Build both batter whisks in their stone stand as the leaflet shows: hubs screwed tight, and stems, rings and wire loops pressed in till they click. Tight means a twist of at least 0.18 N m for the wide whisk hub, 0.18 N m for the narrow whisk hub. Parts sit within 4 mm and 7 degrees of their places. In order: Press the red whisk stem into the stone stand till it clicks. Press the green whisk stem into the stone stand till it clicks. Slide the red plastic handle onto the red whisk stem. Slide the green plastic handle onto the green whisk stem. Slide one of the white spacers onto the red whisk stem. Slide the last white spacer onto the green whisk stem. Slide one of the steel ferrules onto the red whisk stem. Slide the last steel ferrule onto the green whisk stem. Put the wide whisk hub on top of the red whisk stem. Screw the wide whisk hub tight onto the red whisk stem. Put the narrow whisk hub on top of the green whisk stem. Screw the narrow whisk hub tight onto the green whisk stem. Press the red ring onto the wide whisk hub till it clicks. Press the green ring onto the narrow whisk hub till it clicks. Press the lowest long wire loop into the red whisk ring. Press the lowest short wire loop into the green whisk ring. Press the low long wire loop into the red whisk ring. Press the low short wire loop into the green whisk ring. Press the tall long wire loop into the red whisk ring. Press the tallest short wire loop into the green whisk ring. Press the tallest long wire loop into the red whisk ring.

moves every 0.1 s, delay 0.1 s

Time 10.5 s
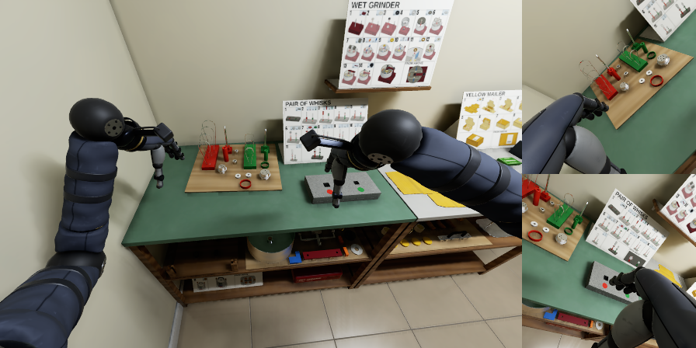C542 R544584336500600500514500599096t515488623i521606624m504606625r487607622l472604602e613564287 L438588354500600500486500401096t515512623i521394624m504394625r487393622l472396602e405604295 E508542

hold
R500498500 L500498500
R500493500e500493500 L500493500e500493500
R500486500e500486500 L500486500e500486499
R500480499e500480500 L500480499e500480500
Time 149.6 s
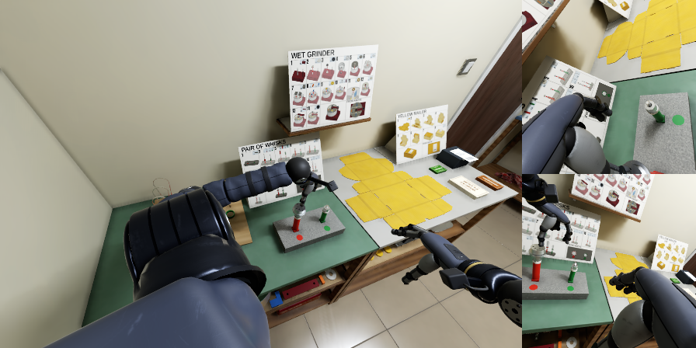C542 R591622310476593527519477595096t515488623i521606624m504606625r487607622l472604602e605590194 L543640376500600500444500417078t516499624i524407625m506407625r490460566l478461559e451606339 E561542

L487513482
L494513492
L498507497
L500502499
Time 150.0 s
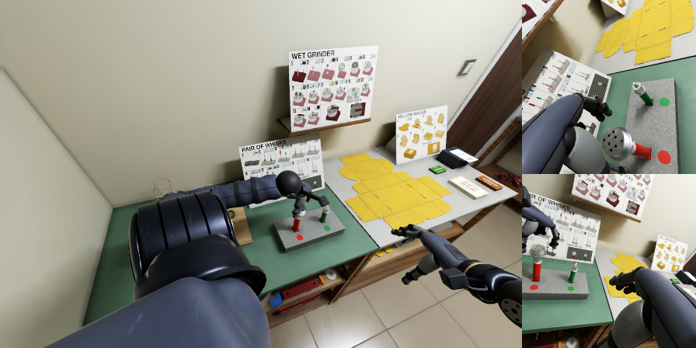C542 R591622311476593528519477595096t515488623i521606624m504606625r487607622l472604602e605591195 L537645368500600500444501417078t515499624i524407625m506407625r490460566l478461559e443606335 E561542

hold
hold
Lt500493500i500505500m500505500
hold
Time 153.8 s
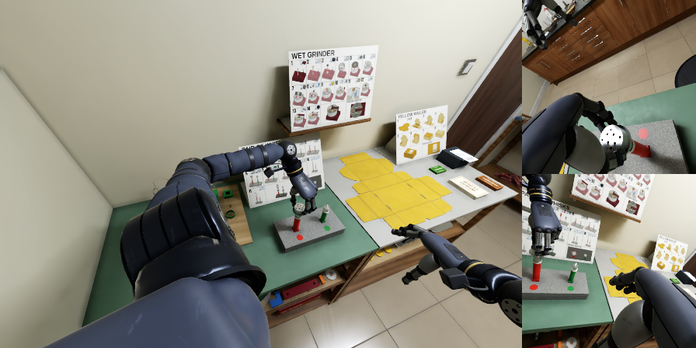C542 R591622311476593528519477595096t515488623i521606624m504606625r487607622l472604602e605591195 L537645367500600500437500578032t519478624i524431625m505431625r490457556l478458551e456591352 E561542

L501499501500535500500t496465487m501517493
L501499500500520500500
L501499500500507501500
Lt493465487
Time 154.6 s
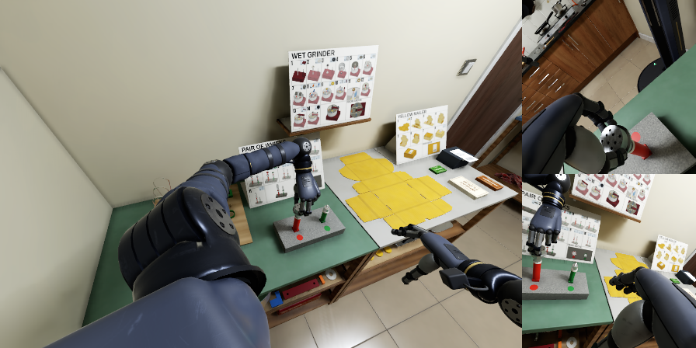C542 R591622311476593528519477595096t515488623i521606624m504606625r487607622l472604602e605591195 L537645367500600500479500598032t521478624i524431625m505431625r490457556l478458551e469594353 E561542

Lt500502500i500498500m500498500
Lt499503500i500497500m500497500
Lt498505500i500496500m500495500r500501501l500500501
Lt496509500i499490500m500490500r500502504l500502504
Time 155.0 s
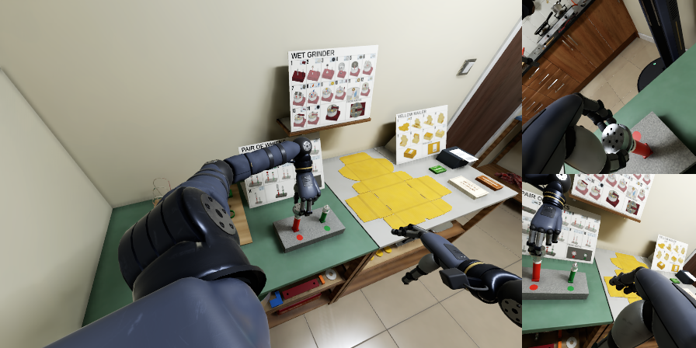C542 R591622311476593528519477595096t515488623i521606624m504606625r487607622l472604602e605591194 L537645367500600500479500598039t521481624i524427625m505428625r490457556l478458551e469594353 E561542

Lt495507500i499492500m501492500r500501504l500501503
Lt496503500i500495500r500501507l501502505
Lt497500500r500501505l500500503
Li500501500r500500504l500500503
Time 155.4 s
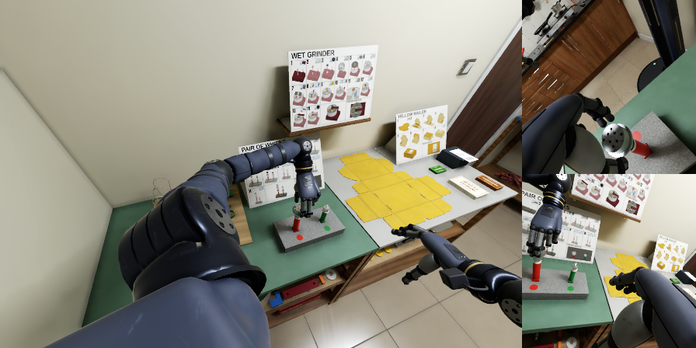C542 R591622311476593528519477595096t515488623i521606624m504606625r487607622l472604602e605591194 L537645367500600500479500598054t517488624i524418626m506419626r490459562l478460556e469594353 E561542

Lr500500502l500500502
Lr500500502
hold
L500497500l501500501
L500490500
L500482500
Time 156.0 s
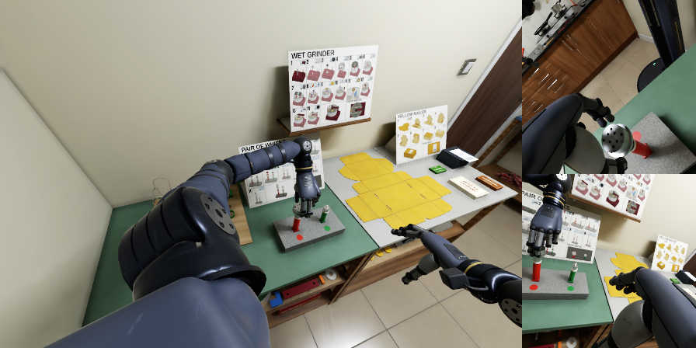C542 R591622311476593528519477595096t515488623i521606624m504606625r487607622l472604602e605590194 L537644367500600500479500598053t515488624i524419626m506419626r490459565l478460558e469593353 E561542

L499477500l500501501
L499478500
L500487499
hold
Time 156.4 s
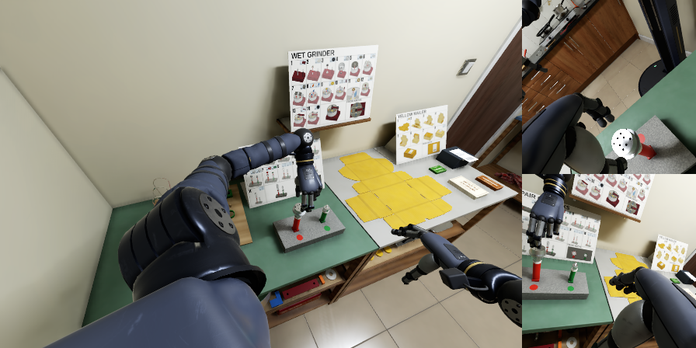C542 R591622311476593528519477595096t515488623i521606624m504606625r487607622l472604602e605591195 L537636367500600500479500598053t515488624i524419626m506419626r490459566l479461560e468591355 E561542

hold
hold
Le501504498
L500500500e504511495
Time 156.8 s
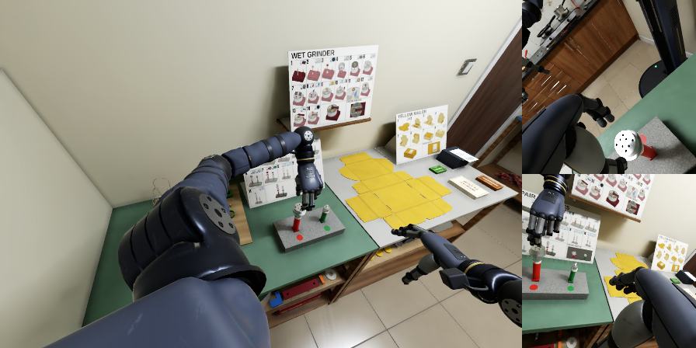C542 R591622311476593527519477595096t515488623i521606624m504606625r487607622l472604602e605590194 L537635367500600500479500598053t515488624i524419626m506419626r490459566l479461560e468590355 E561542

Le507516492
Le508517491
Le508516491
hold
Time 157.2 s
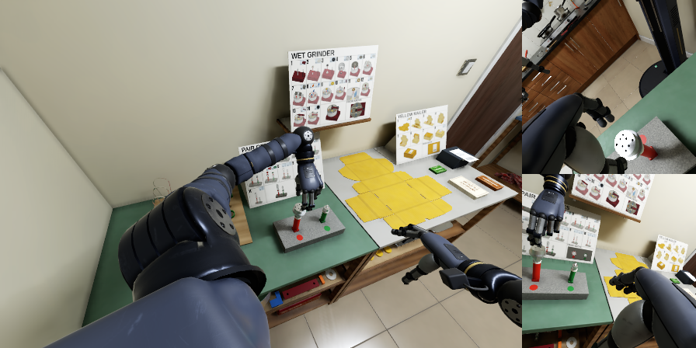C542 R591622311476593528519477595096t515488623i521606624m504606625r487607622l472604602e605590194 L537635367500600500479500598053t515488624i524419626m506419626r490459566l479461560e471596352 E561542

hold
hold
L488495500t500496500i500502500m500502500e484490504
L474492501t500484498i500507499m500508498r500500498l500499498e466478508
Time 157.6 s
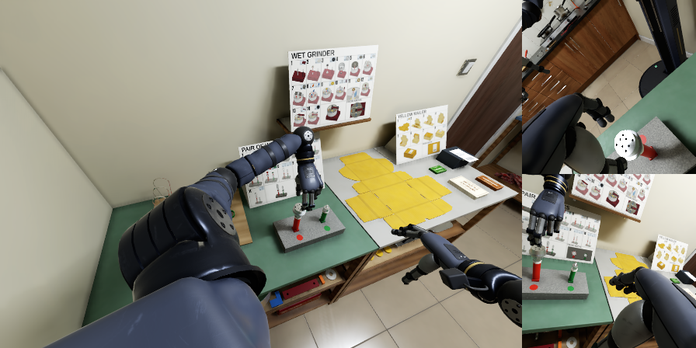C542 R591622311476593528519477595096t515488623i521606624m504606625r487607622l472604602e605591194 L536635367500600500479500598053t515487624i524419626m506419626r490459566l479461560e472599351 E561542

L460496501500499499500t500494500i500503500m500503500r500501500l500499500e451467508
L451502500500498499500t501482497i499510499m500509498r500500498l500499498e446466502
L453505500t500507501i500499500m500498501r500500501l500500501e453470497
L459507500499499500500r500500501e463472496
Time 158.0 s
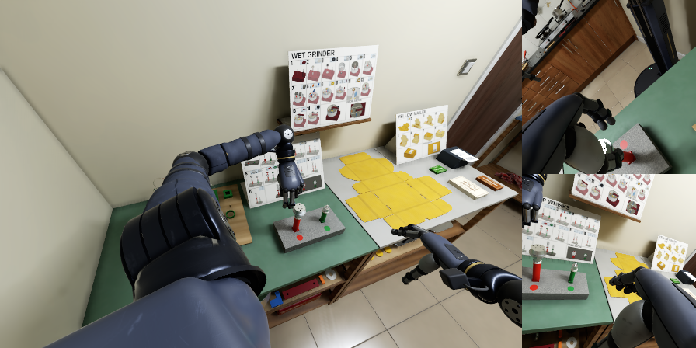C542 R591622311476593528519477595096t515488623i521606624m504606625r487607622l472604602e605591194 L519634368501600501478500597031t516473623i523427625m506426624r490460564l478460558e453586353 E561542

L464507501499498500500e469467497
L467507500e475472496
L468507500500499501500
L467508500
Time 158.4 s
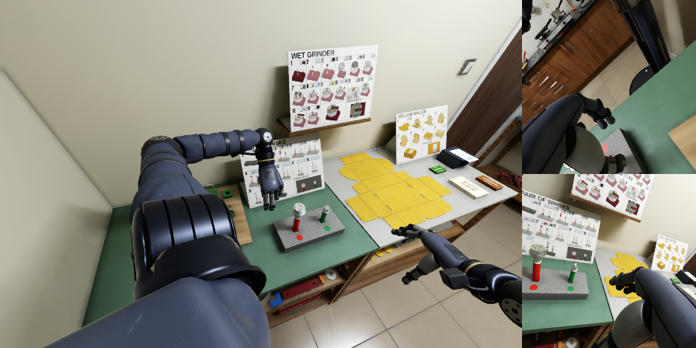C542 R591622311476593528519477595096t515488623i521606624m504606625r487607622l472604602e605591194 L503637368501600500476500597046t515484624i523423625m506422625r490460566l478461560e438573351 E561542

L460510500500499501500
L451512500500498501500
L447513500500497501500
L447513500e476511473
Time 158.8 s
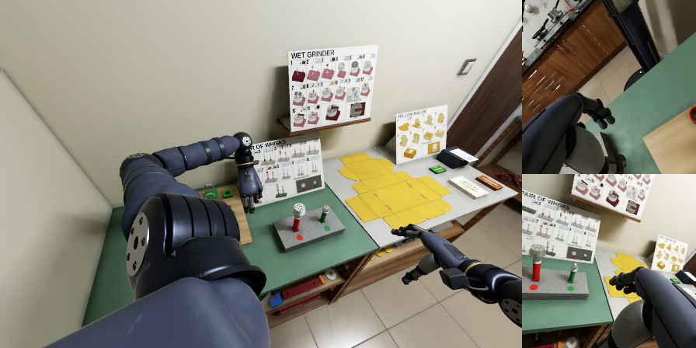C542 R591622311476593527519477595096t515488623i521606624m504606625r487607622l472604602e605591194 L485641368501600500473500596046t515484624i523423625m506422625r490460566l478461560e428580342 E561542

L447513500500498501500e479506476
L448513501500498501500e482504477
L448513501500498501500e484501479
L448514500500498501500
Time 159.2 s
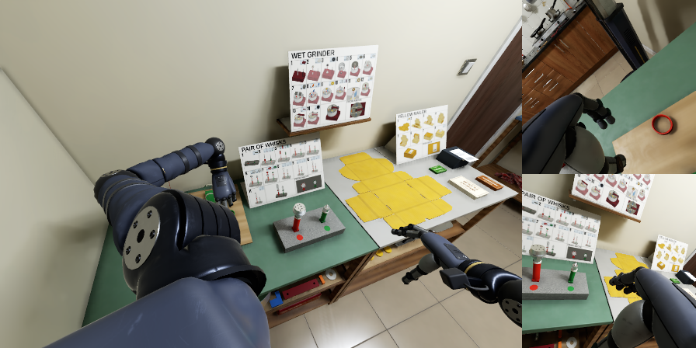C542 R591622311476593528519477595096t515488623i521606624m504606625r487607622l472604602e605591194 L462647369501600500470500595046t515484624i523423625m506422625r490460566l478461560e418584330 E561542

L448515500500498501500
L449516500500498500500
L451519500500498500500
L452522501500498501500
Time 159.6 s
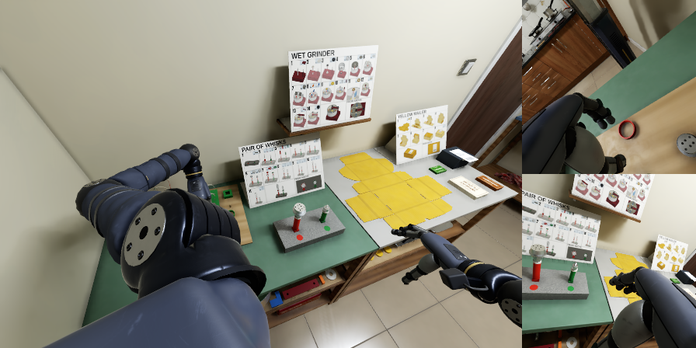C542 R591622311476593528519477595096t515488623i521606624m504606625r487607622l472604602e605591194 L439654369501600500467500594046t515484624i523423625m506422625r490460566l478461560e413584323 E561542

L455527501
L461532501500499501500
L475533500
L489530500
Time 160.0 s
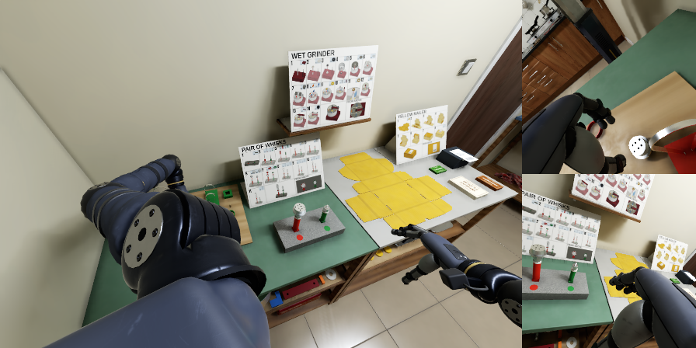C542 R591622311476593528519477595096t515488623i521606624m504606625r487607622l472604602e605591194 L420666369501600500465501594046t515484624i523423625m506422625r490460566l478461560e414586323 E561542

L497519500
hold
hold
hold
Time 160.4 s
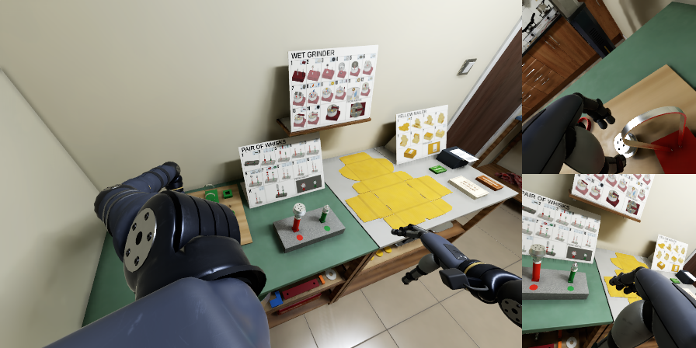C542 R591622310476593527519477595096t515488623i521606624m504606625r487607622l472604602e605591194 L419673369500600500465500594046t515484624i523423625m506422625r490460566l478461560e418590325 E561542

L500511500
L499522500
L500521500
L501515500
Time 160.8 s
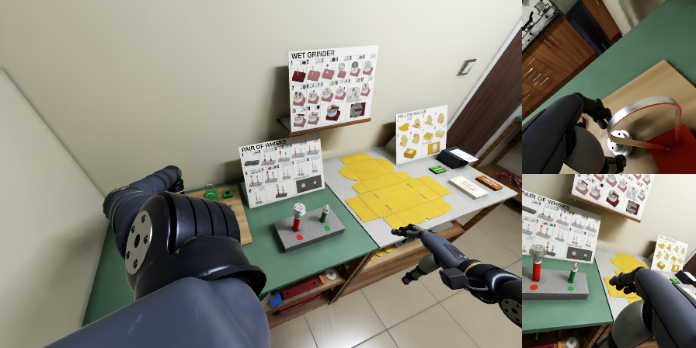C542 R591622311476593528519477595096t515488623i521606624m504606625r487607622l472604602e605591194 L418679369500600500465500594046t515484624i523423625m506422625r490460566l478461560e420593326 E561542

L500508499
hold
hold
hold
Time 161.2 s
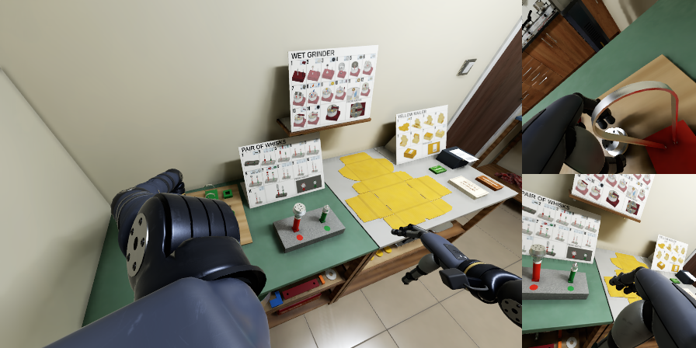C542 R591622311476593528519477595096t515488623i521606624m504606625r487607622l472604602e605591195 L418682369500600500465500594046t515484624i523423625m506422625r490460566l478461560e423595328 E561542

Lt500495500i500503500m500504500
Lt500494500i500504500m500505500
Lt500494500i500504500m500505500
Lt500495500i500504500m500505500
Lt500496500i500504500m500505500
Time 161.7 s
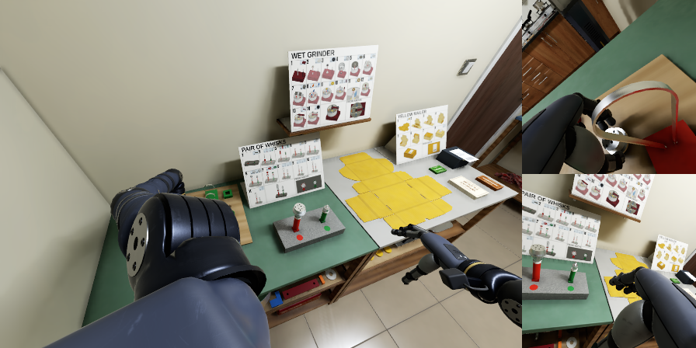C542 R591622311476593527519477595096t515488623i521606624m504606625r487607622l472604602e605591194 L418682369500600500465500594037t515479624i523427625m506427625r490460566l478461560e423595327 E561542

Lt500496500i500504500m500505500
Lt500501500i500504500m500505500
Li500504501m500505500
Lm500501500
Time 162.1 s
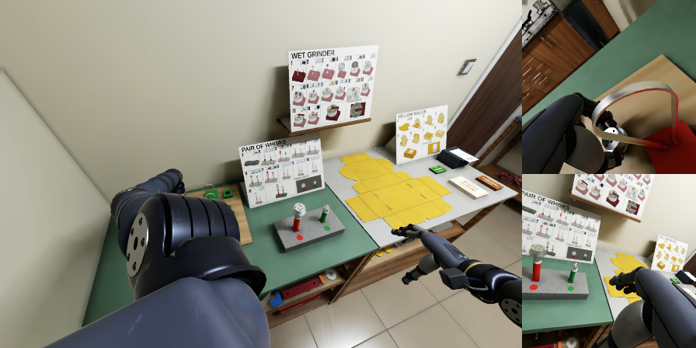C542 R591622311476593527519477595096t515488623i521606624m504606625r487607622l472604602e605591194 L418682369500600500465500594029t516476625i523432625m506432626r490460566l478461560e423595327 E561542

Li500505500
Li500507500
Lt500498499i500502499m500501499
Lt500492499i500503499m500504499r500500499l501500499
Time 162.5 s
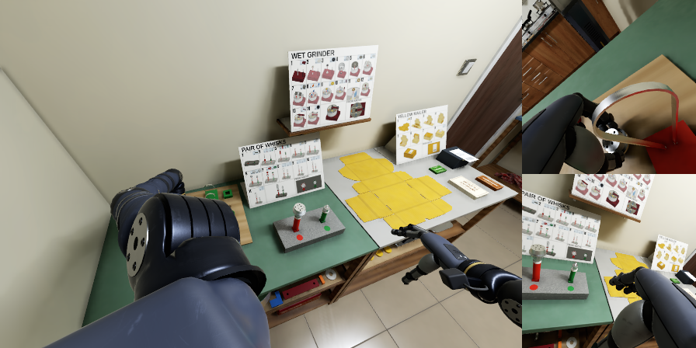C542 R591622311476593528519477595096t515488623i521606624m504606625r487607622l472604602e605591194 L418682369500600500465500594029t515478625i524436626m506433626r490460566l478461560e423595328 E561542

Lt501487498i499504498m500506498r500500497l501500497
L501498500500499500500t501486497i499507498m500506498
L502488500500497500500r500500497
L506477500500495500500i499508498m500506498r500500497l501500498e485486493
